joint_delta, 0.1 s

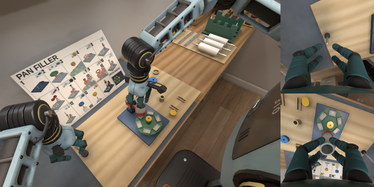R joints 110 5 -114 92 -69 69 153, 418 45 164, 1 0 -100, -28 96 0, 9, tips 19 -13 130, 19 13 130, -19 15 131, -19 -15 131. L joints 78 66 -83 101 -95 88 -74, 471 323 138, -1 0 -100, -34 -94 0, 24, tips 19 20 131, 19 -20 131, -19 -21 131, -19 20 131. Torso joints 713. Base. Camera 204 261 608, 43 -43 -79, -74 -67 -3

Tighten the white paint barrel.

R503501496500509496564491t499512495i500479489m500477489r500523489 L500499500500500500500501t500500500i500499500m500500500r500500500 B500500500
